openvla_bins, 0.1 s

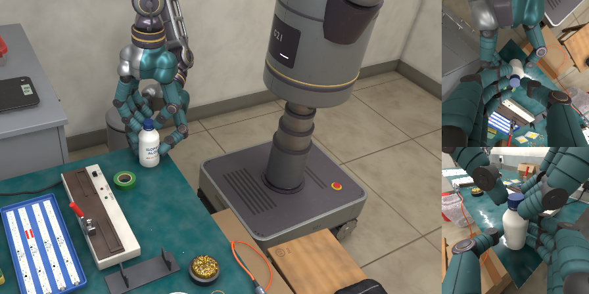R -210 -7 1315, -21 84 -50, -98 -19 8, 53, tips 0 -40 231, 37 37 234, 0 41 234, -37 39 234. L -202 -81 1244, -10 78 62, 96 25 -16, 26, tips 0 27 232, 37 -19 233, 0 -27 235, -37 -21 233. Camera 907, 9 -77 -63

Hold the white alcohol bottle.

128 128 128 128 128 128 48 128 128 128 128 128 128 128 128 128 128 128 128 128 128 128 128 136 135 14 128 128 128 128 128 128 128 128 128 128 128 128
